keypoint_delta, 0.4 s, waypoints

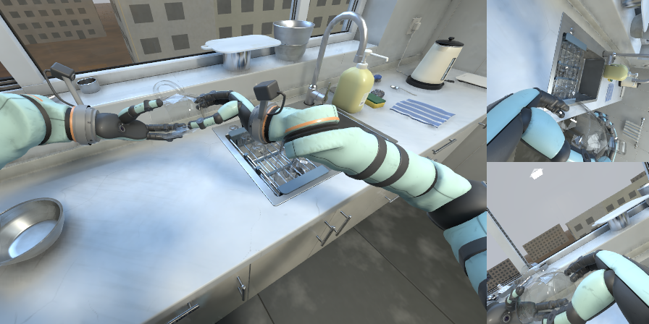R -83 181 317, -98 20 -1, -2 -3 100, 59, tips 12 3 105, 18 75 106, 3 75 105. L -137 191 317, 96 -26 7, -20 -87 -45, 69, tips 14 0 105, 16 -83 106, 3 -80 105. Base. Head 0 32. Camera 474, 0 70 72, 100 0 0

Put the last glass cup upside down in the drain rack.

R500497500499500514499501484t504535494i499475497m500487498 L500497500499496498501506503t500503501i500497500m500496500 B500500500 E501500
